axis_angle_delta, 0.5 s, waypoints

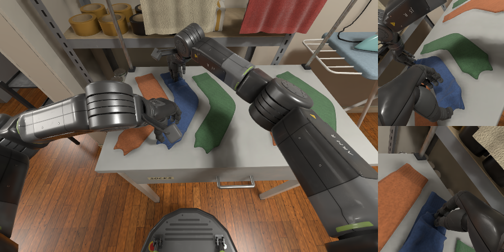R 695 59 840, 0 0 -100, 89 46 0, 0, tips 16 40 126, 22 54 127, 9 53 128, -12 47 122, -28 49 109. L 403 61 877, 2 0 -100, -88 48 -1, 60, tips 15 -9 124, 21 -84 125, 4 -84 125, -13 -84 122, -28 -87 109. Base. Head 0 46. Camera 155 1 1251, 57 0 -82, 0 -100 0

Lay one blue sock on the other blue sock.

right position: 0.7 0.4 1.1; thumb: 0.4 4.3 -2.1; index: -0.4 -2.5 -1.1; middle: -0.4 -1.5 -0.8; ring: 0.0 0.0 0.0; little: 0.0 0.0 0.0
left position: 0.0 0.0 0.0; gripper: 6.0; thumb: 0.0 0.0 0.0; index: 0.0 0.0 0.0; middle: 0.0 0.0 0.0; ring: 0.0 0.0 0.0; little: 0.0 0.0 0.0
base: 0.0 0.0 0.0
